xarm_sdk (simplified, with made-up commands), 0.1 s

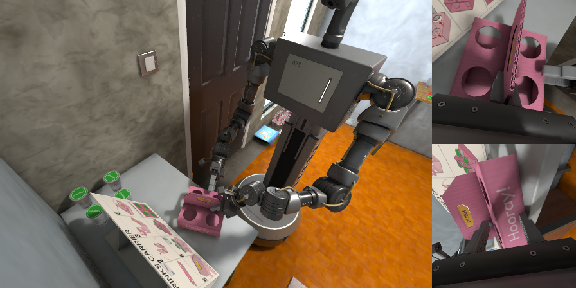R 544 -80 804, 79 52 -33, -27 -18 -95, 56. L 600 -2 831, 36 -53 -77, -83 -56 0, 4. Base. Camera 911 279 1581, -53 -50 -69, -73 68 6
right.set_servo_cartesian([543.7, -79.5, 803.9, -109.1, 0.0, -56.4])
right.set_gripper_position(431)
left.set_servo_cartesian([600.0, -2.3, 831.4, 180.0, -40.0, -56.2])
left.set_gripper_position(29)
base.move(0.0, 0.0, 0.0)

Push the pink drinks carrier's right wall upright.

right.set_servo_cartesian([547.0, -77.0, 804.7, -108.9, 0.0, -56.3])
right.set_gripper_position(430)
left.set_servo_cartesian([599.3, -3.0, 831.0, 179.8, -40.2, -56.2])
left.set_gripper_position(39)
